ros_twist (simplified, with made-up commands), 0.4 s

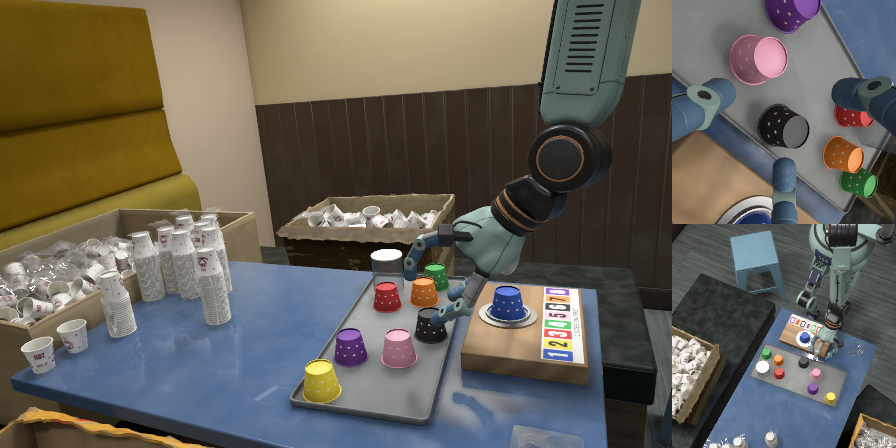R 511 209 106, 65 1 -76, 39 -86 33, 68, tips 0 -42 147, 37 21 147, -36 21 147. Camera 284 823 419, 50 -81 -29, -86 -49 -10

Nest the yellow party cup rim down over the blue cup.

twist: {linear: {x: 0.110, y: 0.191, z: -0.004}, angular: {x: 0.01, y: -0.01, z: 0.17}}
gripper: {position: 0.069}
thumb: {thumb_x: 0.000, thumb_y: 0.000, thumb_z: 0.000}
index: {index_x: 0.000, index_y: 0.000, index_z: 0.000}
middle: {middle_x: 0.000, middle_y: 0.000, middle_z: 0.000}
